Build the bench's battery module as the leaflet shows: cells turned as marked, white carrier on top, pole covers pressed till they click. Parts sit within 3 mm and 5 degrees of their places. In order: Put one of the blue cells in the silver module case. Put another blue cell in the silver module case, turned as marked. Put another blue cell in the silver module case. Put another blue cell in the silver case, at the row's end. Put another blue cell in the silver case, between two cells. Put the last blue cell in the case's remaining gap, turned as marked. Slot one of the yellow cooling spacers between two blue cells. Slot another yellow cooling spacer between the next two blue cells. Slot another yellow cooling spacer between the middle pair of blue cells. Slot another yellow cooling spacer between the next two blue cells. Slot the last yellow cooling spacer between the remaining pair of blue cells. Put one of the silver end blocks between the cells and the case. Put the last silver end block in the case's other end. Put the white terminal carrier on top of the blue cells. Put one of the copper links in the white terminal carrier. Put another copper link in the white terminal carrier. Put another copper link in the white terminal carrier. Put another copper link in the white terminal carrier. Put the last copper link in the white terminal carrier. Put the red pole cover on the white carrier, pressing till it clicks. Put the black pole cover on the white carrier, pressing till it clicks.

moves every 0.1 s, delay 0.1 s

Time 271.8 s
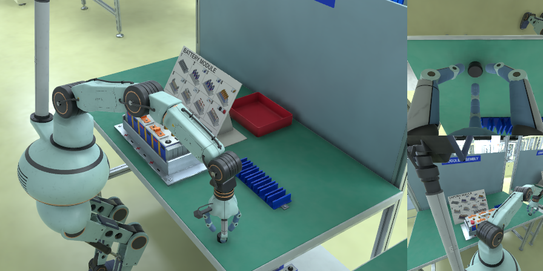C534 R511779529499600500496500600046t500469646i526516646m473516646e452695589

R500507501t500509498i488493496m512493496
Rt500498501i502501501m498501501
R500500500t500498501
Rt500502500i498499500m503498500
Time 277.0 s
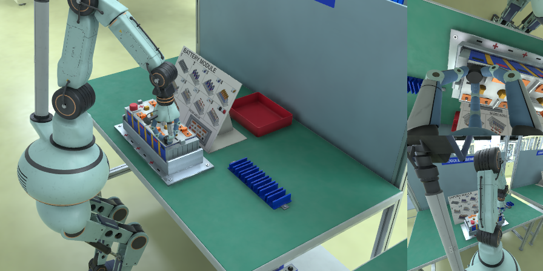C534 R466754621501600499470501595025t500479644i517510643m482511644e405635649

hold
R501504500
R501500500
R501498500
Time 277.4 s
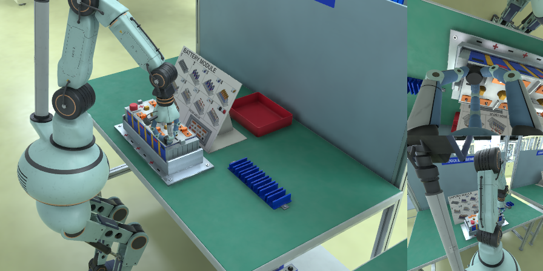C534 R466754621501600499470501595024t500479644i516510643m482511644e405635649

R501496500
R500496500t500522489i475485484m528483480
Rt500518492i479487488m524485485
Rt500521489i476485484m528483481
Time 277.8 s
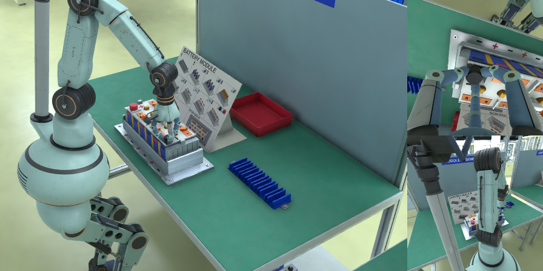C534 R466753621501600499470501595025t500479644i516510643m482511645e404635649

Rt500524487i472483480m531482477
Rt500520490i477486485m526485483
Rt500507497i491495496m509494496
R500500500t500499500i501500500m499500500
Rt500497500i503501500m497501500
Rt500496500i503502500m497502500
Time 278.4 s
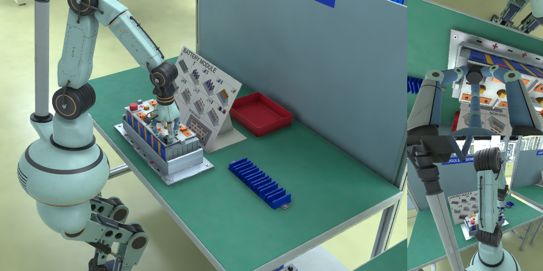C534 R466753621501600499470501595028t500477645i517511644m481511646e404635649

R500500500i502501500
Rt500499500
Rt500499500i503501501m497502500
Rt500498501i505502502m496502501
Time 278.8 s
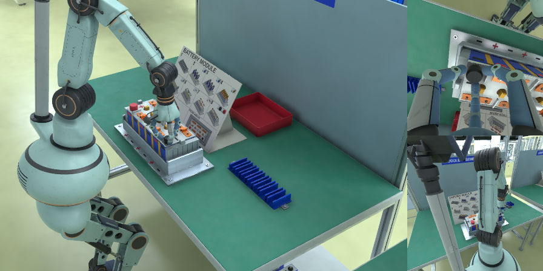C534 R466753621501600499470501595034t500473645i520513644m478513646e404635649

Rt500497501i505502502
hold
Rt500498501i504502501
Ri504502502m499500500
Ri504503502
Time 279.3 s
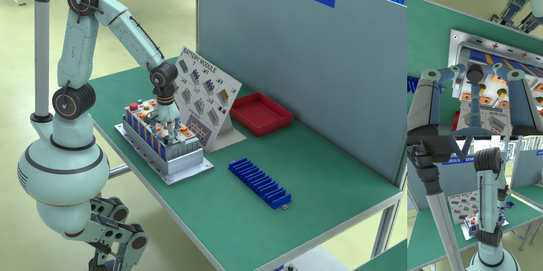C534 R466753621501600499470501595042t500470646i524514646m475515647e404635649

Ri502502501
R500497500
R500491500
R499485499t500488500i510506500m490506500
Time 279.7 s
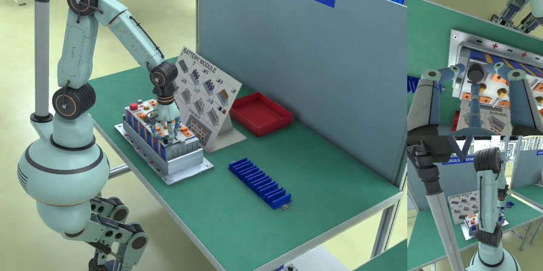C534 R466753621501600500470501595045t500470647i527515647m474515647e404635649

R497481498t500485500i513507500m487508500
R496473497m488507500
R493463495
R491457494
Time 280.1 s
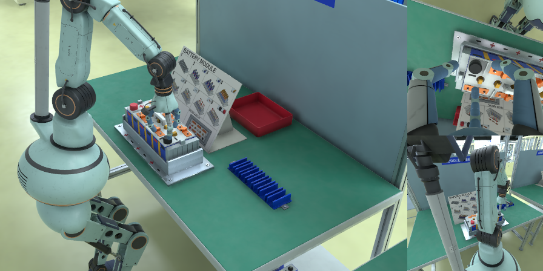C534 R465744620501600499470501595070t500457647i537521647m464521647e398634651

R491457494t500499500
R492464494
R493476495
R496487497
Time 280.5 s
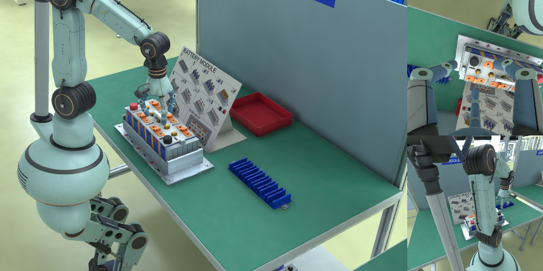C534 R460725617502600499470501595075t500455647i539523647m461523647e387633656

R499495499
hold
hold
hold
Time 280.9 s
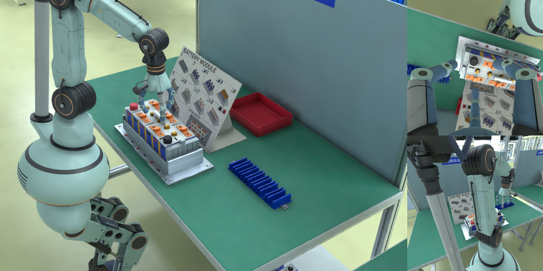C534 R459722617501600499470501595075t500455647i539523647m461523647e386633657

hold
hold
hold
hold
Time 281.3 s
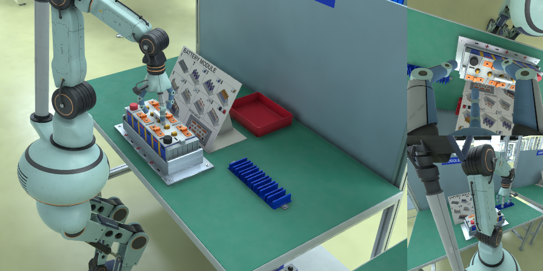C534 R459722617501600499470501595075t500455647i539523647m461523647e386633657

hold
hold
hold
hold
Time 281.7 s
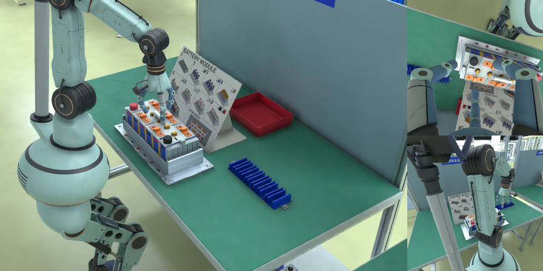C534 R459722617501600499470501595075t500455647i539523647m461523647e386633657

done
